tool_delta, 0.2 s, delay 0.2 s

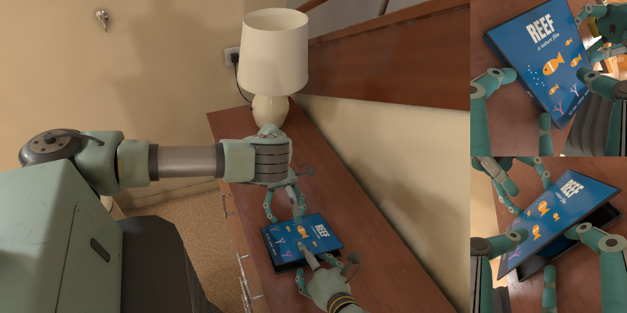R 157 676 269, -17 54 83, 45 79 -42, 60, tips 0 -37 146, 33 10 146, -36 23 146. L 130 676 394, 20 57 -79, 15 -82 -55, 86, tips 0 48 147, 43 -30 147, -42 -31 146. Camera 717, -4 72 69, 100 5 0

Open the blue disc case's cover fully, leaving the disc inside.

R498489516507507483487t500500500i500508500m508488502 L501508519494502499483t500500500i493521499m503523501
